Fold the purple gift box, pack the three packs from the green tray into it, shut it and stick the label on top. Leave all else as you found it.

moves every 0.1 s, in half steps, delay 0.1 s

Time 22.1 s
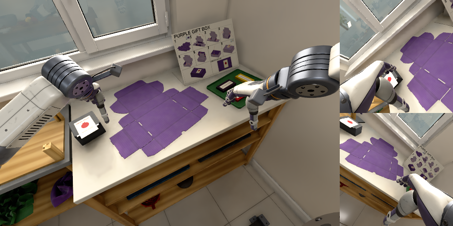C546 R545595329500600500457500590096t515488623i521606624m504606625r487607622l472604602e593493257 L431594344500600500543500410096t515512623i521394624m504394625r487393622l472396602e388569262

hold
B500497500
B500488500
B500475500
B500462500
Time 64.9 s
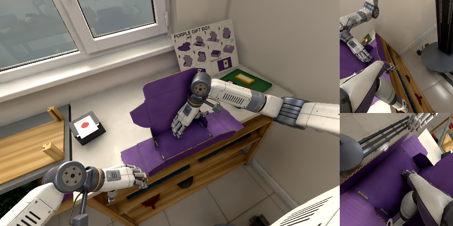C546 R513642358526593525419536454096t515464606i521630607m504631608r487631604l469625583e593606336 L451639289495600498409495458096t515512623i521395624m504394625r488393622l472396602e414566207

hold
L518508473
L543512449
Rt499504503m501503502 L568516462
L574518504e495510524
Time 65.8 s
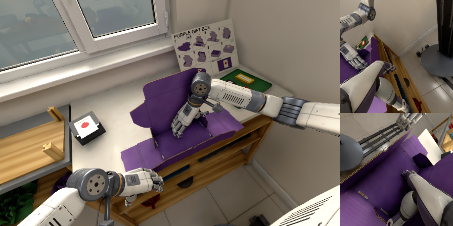C546 R513642358526593525419535453096t515464606i521630607m504631608r487631604l469625583e593606336 L464642288495600498409495458096t515512623i521394624m504394625r488393622l472396602e413568210

L471502582l500500501
L478500597l499498499
L492498609l499501501
L510500612l496501501
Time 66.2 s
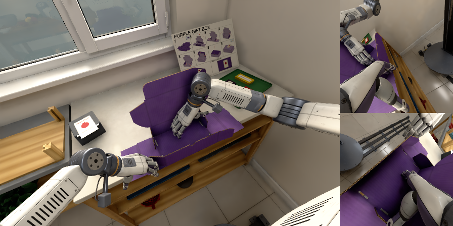C546 R513642358526593525419536454096t515464606i521630607m503631608r487631604l469625583e593606336 L459642302495600498409495459096t515512623i521394624m504394625r488393622l475396602e414572222

L539500592
Rm503502501 L560500571l499501501e516512577
L568504540m500499500l500499500
Rm504502501 L563506516
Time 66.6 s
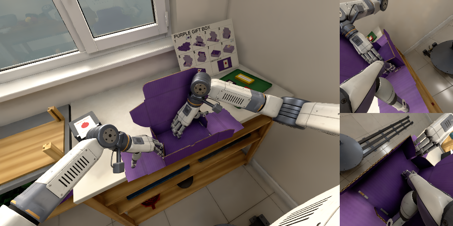C546 R513642358526593525419536454096t515464606i521630607m503631608r487631604l469625583e593606336 L466642320495600498409495459096t515512623i521395624m504394625r488393622l471397603e417577240

Rm504502502 L552508497l501499499
L537506488i500498499
L518506491
Rm504502502 L502504498l500500501
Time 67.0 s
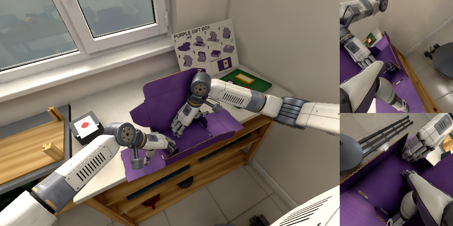C546 R513642358526593525419536454096t515464606i521630607m503631608r487631604l469625583e593606336 L477642321495600498409495459096t515512623i521395624m504394625r488393622l472396602e418578244

L486498509l499500500
L473488516
L461468512i501499500
Rm504502502 L460448506t500495501i501503501m500506500r500506500l500505503
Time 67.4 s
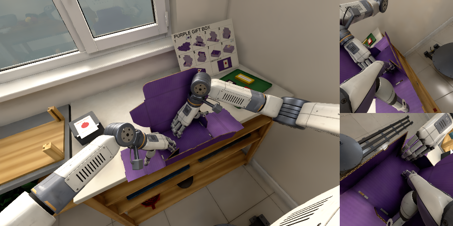C546 R513642358526593525419536454096t515464606i521630607m503631608r487631604l469625583e593606336 L475641321495600498409495459096t515512623i521394624m504394625r488393622l472398604e418577244

L488426505500500498500t500489502i500510502m500512500r500512500l500511505
L522418501502500496500t500489501i500510501m500512500r500511500l500511505e492466500
Rm505502501 L545432475502500494500t500486500i500513500m500512500r500511500l500510503e489470485
L551458443502500494500t500489500i500511500m500512500r500512500l500511501
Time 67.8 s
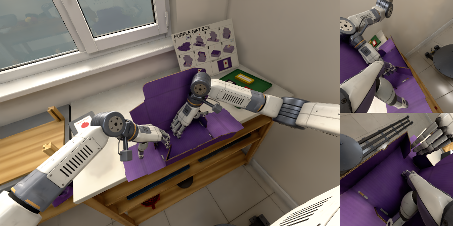C546 R513642358526593525419535454096t515464606i521630607m504630608r487631604l469625583e593606336 L473628321496600499409496458085t515503625i521403626m504404625r488404622l472408608e416572242

L549486417502500494500t500488500i500512500m500512500r500512500l500511500
L547502407502500494500t500487500i500513500m500512500r500512500l500509500
L543524411502502494500t500489500i500512500m500511500r500511500l500504500
L538544426502502494500t500496500i500502500m500501500r500505500l500499500
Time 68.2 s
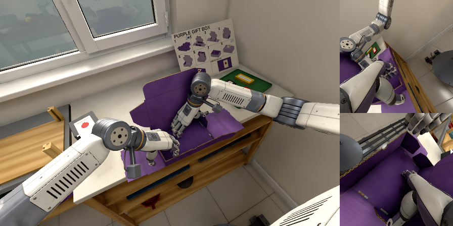C546 R513642358526593525418536454096t515464606i521630607m504631608r487631604l469625583e593606336 L483623307500600501409500458056t515489625i521417625m504418625r488418622l472421609e414570233

L524576457502500494500t501484497i500508499m500505499r500504500l500501500
Rt498504503 L505592490500500494500t500498500i500503500m500501500e505528490
Rm505501502 L489572523500500494500t501485497i500511499m500507499e507524514
L478536541t499505501i500499500m500501500
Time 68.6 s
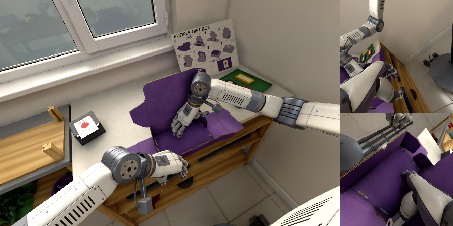C546 R513642358527593525418536454096t515464606i521630607m504631608r487631604l469625583e593606336 L489635296504600502409504459035t516475623i521427625m504425625r488425622l473423609e414574225

L474510530
L466502508m500498501
L441498483502500498500
L414496471504500494500
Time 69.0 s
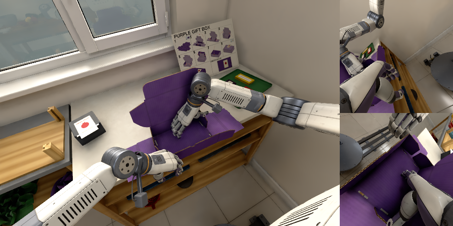C546 R513642358527593525418536454096t515464606i521630607m504631608r487631604l469625583e593606336 L485639300505600502409506459038t515479624i521426625m504426625r488425622l473423609e414575226

Rm504501503 L396498466505500488500
L392502468507500482500
L390506474507500480500
L389510478509500479500
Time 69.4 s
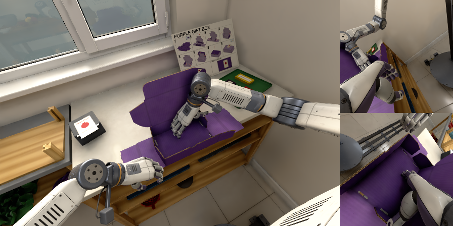C546 R513642358526593525418536454096t515464606i521630607m504630608r487631604l469625583e593606336 L469638295511599505409512459040t515480624i521426625m504425625r488425622l473423609e414570211

L391512480509500479500
Rm504501502 L393516478509500479500
L399530482509500479500e500508506
L411550483509500479500
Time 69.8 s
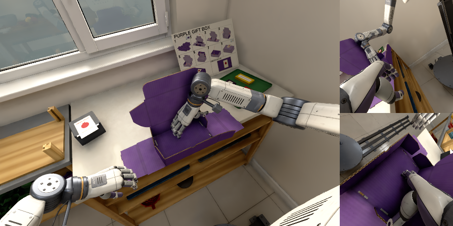C546 R513642358526593525418535454096t515464606i521630607m504631608r487631604l469625583e593606336 L446640290526596512413529460040t515480624i521426625m504425625r488425622l473423609e415568204

L444578493509500479500
Rm504501501 L476596499509500481500
L496574504505500488500
L498534504
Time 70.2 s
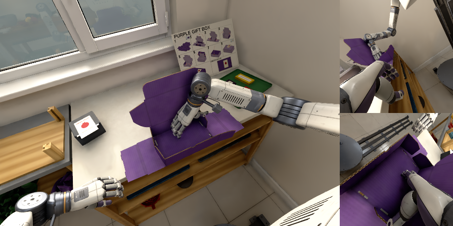C546 R513642358526593525418535454096t515464606i521630607m504630608r487631604l469625583e593606336 L435653287540590518418544463040t515480624i521426625m504425625r488425622l473423609e416576210

hold
hold
hold
R502528504501496488500 L517524513500502500500
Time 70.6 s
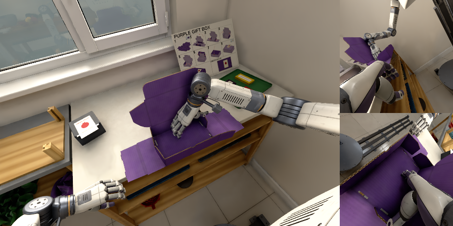C546 R513642358527593525418536454096t515464606i521630607m504631608r487631604l469625583e593606336 L435656287542589519419546463040t515480624i521426625m504425625r488425622l473423609e416579211

R502528504501494486500 L537548524
R502528504 L552562529e515550521
R502528504499494486500 L548550527498502500500e519548513
Rt499504503 L525494515
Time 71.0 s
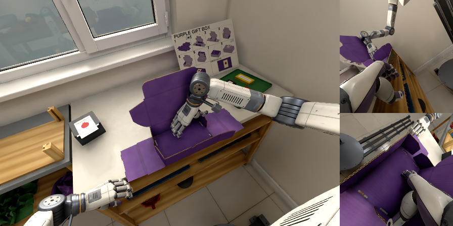C546 R512642358527593526420537453096t515464606i521630607m504631607r487631604l469625583e592606337 L441663290542589519419546464040t515480624i521426625m504425625r488426622l473423609e418584214

L501430510
Rm504502502 L485390515498500506500r500499500
L492386527495500510500
Rm504502503 L498406534493500512500
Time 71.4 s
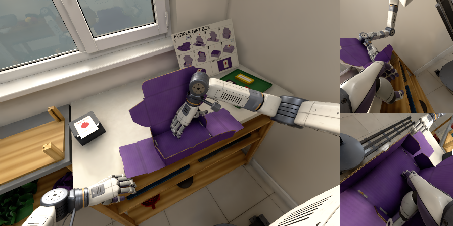C546 R512642358528593526420537452096t515464606i521630607m504630608r487631604l469625583e591605337 L443654292541590518418544464040t515480624i521426625m504425625r488426622l473423609e417582211

L504430536493500512500
L504442538495500510500
L508444540495500510500
R504530502 L523430549493500514500e491478525
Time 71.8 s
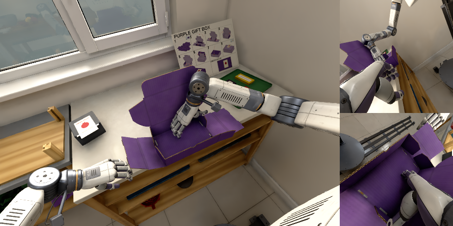C546 R512642358527593526420537452096t515464606i521630607m504630609r487631604l469625583e591605337 L444638298532594515414535463040t514480624i521426625m504426625r488425622l473423609e415575211

Rm504502501 L539420560491500519500e490476539
L554420567489500521500e491480555
L560434567489500519500
L564448564491500517500m499499499
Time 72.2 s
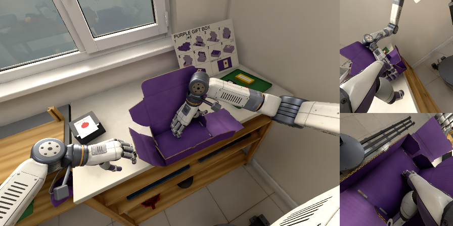C546 R512642358527593526420537452096t515464606i521630607m504630609r487631604l469625583e591605337 L450624308521597510411523461040t515480624i521426625m504426625r488425622l473423609e413571218

R504530502501498488500m504502501 L568462560493500514500
L583474551495500512500m499499500
L597484545497500510500e510498576
Rm504502501 L592502539e512502565
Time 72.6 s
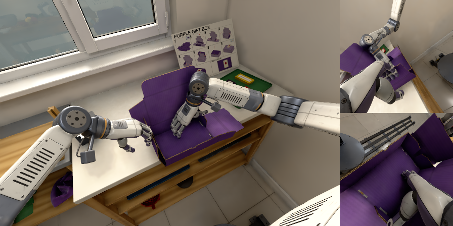C546 R512642358528593526420537452096t515464606i521630607m504630608r487631604l469625583e591605337 L464615319510599505409511460040t514480624i521426625m504426624r488425622l473423609e414571233

L574522534
L548540525m500498500
L529548514m501497500
R506530498502502492500 L508550494498500500500m501497501
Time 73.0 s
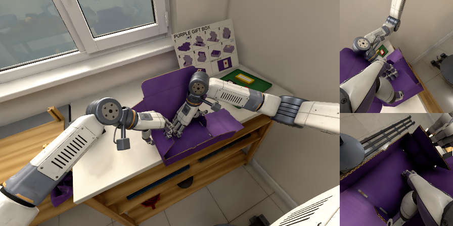C546 R512642358528593526420537452096t515464606i521630607m504631608r487631604l469625583e591605337 L480617325508600504409509461039t515480624i521426625m503427625r488425622l473423609e417572244

R508532496502504494500 L497548478496500502500i500499501m501499501
R508532498502504494500 L493544480496500504500m500501500
R504530500t500503502m503501501 L498544492496500504500m500501500
L498544502494500504500
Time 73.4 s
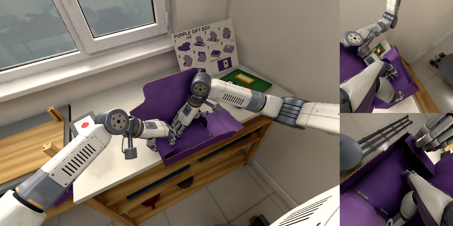C546 R513642358526593525418535455096t514464606i521630607m504631608r487631604l469625583e593606336 L481625322507600503408507460041t515480624i521425625m504425625r488425622l473423609e417575242

Rt501503503m503501502 L498546506492502502500
L498546506488502503500
Rt501504503 L498546506486502501500t501495500i500506500m500504501r500505500l500504500
L498546506486502501500m500499501e511510525
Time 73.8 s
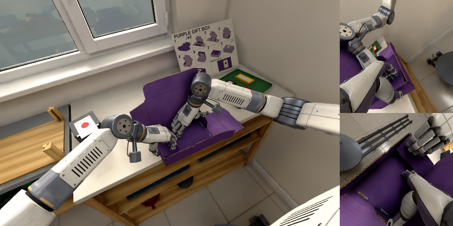C546 R513642358527593525418536455096t514464606i521630607m504630608r487631604l469625583e593606336 L481633322505600498408504461040t514480624i521425626m504426625r488425622l473423609e419578245

Rt501503502 L498544506484502499500i500506499r500505500l500504500
L496534506480504495500t500494499m500502499r500505500l500505500
Rt501504503 L494524506478504493500t500493498i500503499
L492518506481504489500t500491498m500504499r500501500l500504500
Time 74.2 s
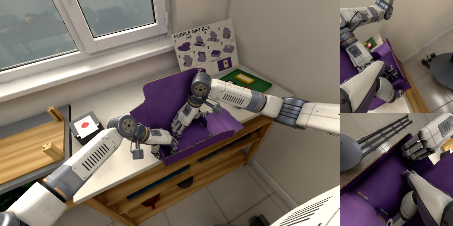C546 R513642358526593525418536455096t515464606i521630607m504630608r487631604l469625583e593606336 L482640322506599488407500462034t515478624i521431625m504426625r488431622l473428609e421581250

L490514505485502485500t500491498i500503500r500501500
L488512501491500482500t500491499i500503500r500502499
Rt502504503 L486510501497496484500t500491498i500504499m500502500
Rm502502502 L486508499503496486500t500490498i500506499m500503500r500503499l500501500
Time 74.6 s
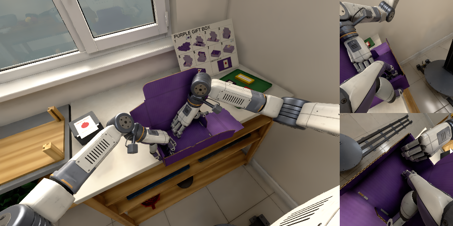C546 R513642358526593525418535455096t515464606i521630607m504630608r487631604l469625583e593606336 L481642322514597478407505463027t516473623i521433625m504430624r488432622l473432609e423583252

L486506499503496486500t500491498i500507499m500503500l500502500
L486504499t500491498i500508498m500503499
L486502499t500490498i500510498m500504499r500504499l500502500
L486502499500500502500t500490498i499512497m500505499l500502500
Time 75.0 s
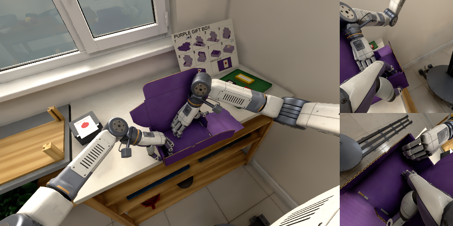C546 R513642358526593525418535455096t515463606i521630607m504631608r487631604l469625583e593606336 L479642321523595480409513461022t516469623i521433625m504431625r488432622l473433609e423585249

Rt501504503 L488504499498500504500t500489498m500506499r500505499
L492508500493504514500t501488497i499514496m500507498
L496512504489506523500t501487496i500515496m500508498r501506498l501503499
L496514504491506521500t501486495i500516495
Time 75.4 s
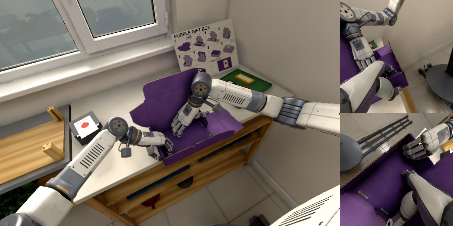C546 R513642358526593525418535455096t515463606i521630607m504631608r487631604l469625583e593606336 L479642321519596478408510462020t515467623i520433625m504432625r487432622l472434610e423585250

Rm502500502 Lt501484494
Lt500481493i499514496r500503499l499500500
Lt501480493
Lt501479492i499515496
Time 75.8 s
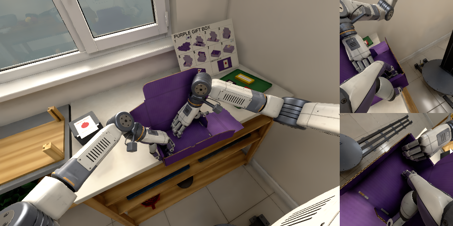C546 R513642358526593525418535455096t515463606i521630607m504631608r487631604l469625583e593606336 L480642322510596475406501465020t516469624i521435625m504434624r488434621l473436609e423583253

hold
L488512499498498500500t501477491i500516495m501507497l500501500
Rm503500503 L486510499502496492500
L484508499507494484500t501476490i499518494m501508497r500504499
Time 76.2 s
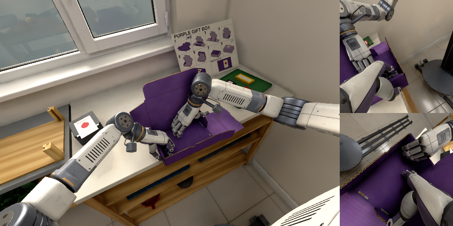C546 R513642358526593525418535455096t515463606i521630607m504631608r487631604l469625583e593606336 L480642321512596476407502464020t515468623i521434625m504433624r488434621l472436609e423583253

L482504499507494482500t501475490e492508472
L482498499505494486500e491500478
L484498499t502475490i500521493m500510497r501505499l501503500
Rm503500502 L486498501500498500500t502476490i500521493m500510497r501505499
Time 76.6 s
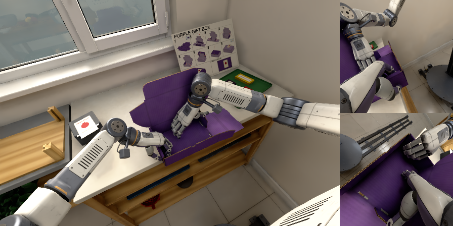C546 R513642358526593525418535455096t515463606i521630607m504630608r487631604l469625583e593606336 L479642321522595480409513462015t515465622i520435625m505434624r487434621l472436609e422585249

L490502503496502506500t503476489i500522492m500510496r501505499l501503499
L496506504493504512500t503476489i499521492m500510497r500504499l500504499
L502508506493506518500t503476489i499520492m500509497r500501500l500501500
L506510508493506518500t503475488i498520492r500501500
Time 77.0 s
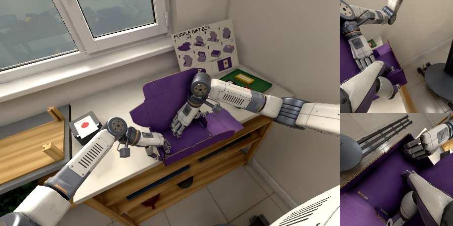C546 R513642358526593525418535455096t515463606i521630607m504630608r487631604l469625583e593606336 L478643321517596477408508462004t515460621i522441624m504441623r488440620l473440608e422584249

L504510506495504512500t503473486i498521491m500508497l500500501
Lt503471486i497520492m500507498l500501500
Rm502501502 Lt503470485m500506498r500501500
hold
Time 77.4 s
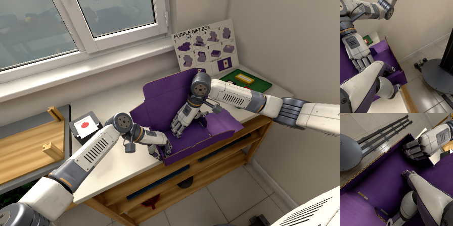C546 R513642358526593525418535455096t515463606i521630607m504630608r487631604l469625583e593606336 L478643321510596475407500464003t516461622i525443624m504443623r488440620l473440609e423582253

hold
Rt501505504 L500510500486502497500
L498510502472504494500t499475489i492515494m501503499
L498514504463504490500t498481492i492512494m501502499r499499501
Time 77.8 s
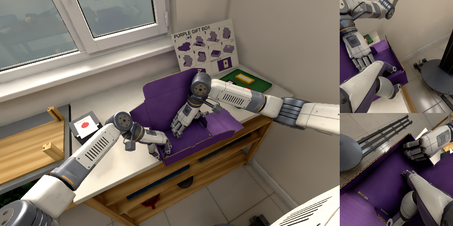C546 R513642358526593525418535455096t515464606i521630607m504630608r487631604l469625583e593606336 L478643321511595470407499464003t518462623i528444625m504443623r488441620l473440609e423582254

L498518504465502488500t497485495i494511496m500501500
L498522506469500488500t498489496i498509497m500501500
L496526506473500490500t499491497i499507498
Rt501504503 L496526504482500493500t501489496i500506497m500499500
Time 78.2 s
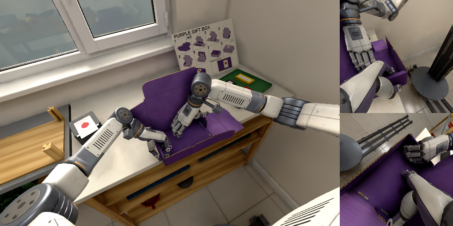C546 R513642357526593525418536455096t514464606i521630607m503630608r487631604l469625583e593606336 L478643321516586452406498465005t515463623i521443625m504442623r487440621l473440609e428584262

Rm504501502 Lt502490497i500505498
Rm505501502 Lt501491497
Rt503504503
L496526504484498493500t501492498i500504499m500499501
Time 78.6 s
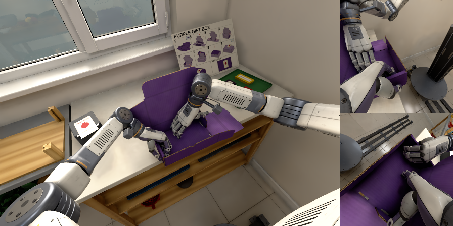C546 R513642357526593526418536455096t514464607i521630607m503630608r487631604l469625583e593606336 L478643321516586452406498466006t516463623i521443625m504442623r488440620l474440609e429585263

Rm505501501 Lr500499501
Rt504503502m506501501
Rt503502502i500498502m505498504r500498502l501498502 Lt500491497r500499501
R502518504t502501501i500488510m502488511r500488510l502490511 L496522502484504505500t502480492i499510496m500503499r500501500
R504504504t501500500m501488510 L498518502489510519500t504468484i499517493m500507497r500503499l499501500
R515482487i500487509m502486510r500488509l502492508 L500516502489510519500t504467482i499518492m500507497r500503499
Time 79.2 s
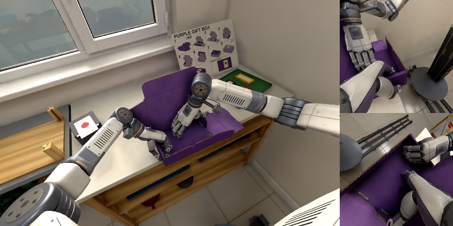C546 R513642357526593525418536455096t515464607i521627610m502630610r487627607l470622587e593606336 L478643321515587452406497466006t516463623i521443625m504441624r488440621l474440609e429585263

R532460464i500487508m502483510r500488508l501489509 L500514502490506509500t504466482i498520491m500508497r500501500
R558452459498502500500i500488507m501486508r500489507l501489508 Lr500500501l500501500
R581462475490504509500t500502502i500496503m500499501r500496503l500496503 Lt503466481
R603488506485508515500t500515510i500495501m500497500r500498501l500498501 L500514498496500500500
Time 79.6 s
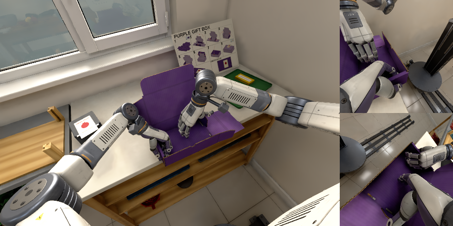C546 R518635351528593525419537455096t515464606i521610621m504613622r487612619l472609599e598606337 L478643322505586449405489471004t518462623i524443625m504443624r488443619l473441609e430583266

R608506528485508517500t500504504i500497501m500495502r500497501l500498501 Le502496504
R612516538485508517500t500508506m500495503
R610518538485508517500t500512507i500501501l500498502
R610518536483508517500t500511507i500500501m500498501r500499501
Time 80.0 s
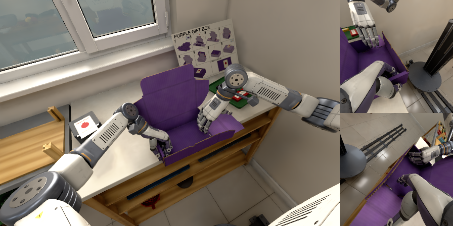C546 R539635353519597515413523456096t515471613i521606623m504608624r487608621l472605601e621607332 L478643322505586449405488471004t518462623i524443625m504443624r488444619l473442609e430582267

R610516534485508517500t500508504
R609514522487506515500t500506503
R607512506491504511500t500515504i500493502m500497500
R588512471t500502500i500499500m500500501
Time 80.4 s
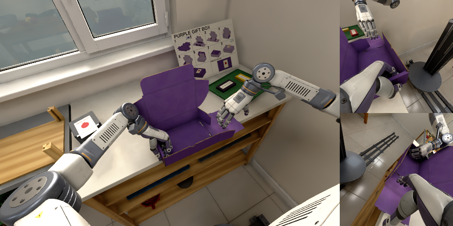C546 R558637358508599505409510459096t515483621i521606624m504606625r487607622l472605602e642603323 L478643322505586449405488471004t518462623i524443625m504443624r488444619l473442609e430582267

R566512436498502502500t500499500i500501500e583470439 L498514498
R547512409t500496499i500504499m500501500
R536512402
R501516412
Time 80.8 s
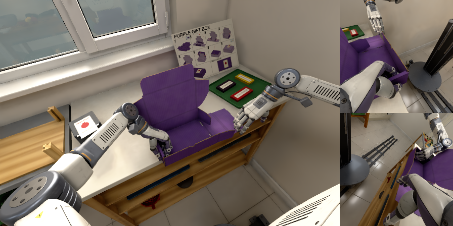C546 R575639348504600502408505460096t515487623i521606624m504606626r487607622l472604602e659597312 L478643322505586449405489471004t518462623i524443625m504443624r488444619l473442609e430582267

R456520428
R436516472
R447508521
R463504554
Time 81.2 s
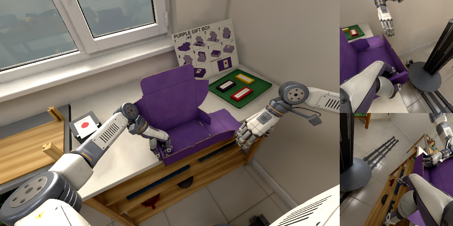C546 R571642334504600502408505460096t515488623i521606624m504606625r487607622l472604602e660598308 L478643322505586449405488471004t518462623i524443625m504443624r488444619l473442609e430582267

R468504564
R460502568
R446500575
R430500574
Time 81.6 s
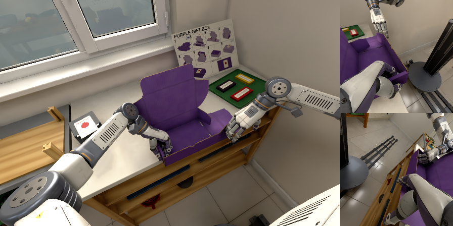C546 R564643345505600502408505460096t515488623i521606624m504606625r487607622l473604602e650604315 L478643322505586449405488471004t518462623i524443625m504443624r488444619l473442609e430582267

R416502565
R406502535l498501500
R404500504
R421500477m500501500l498500500
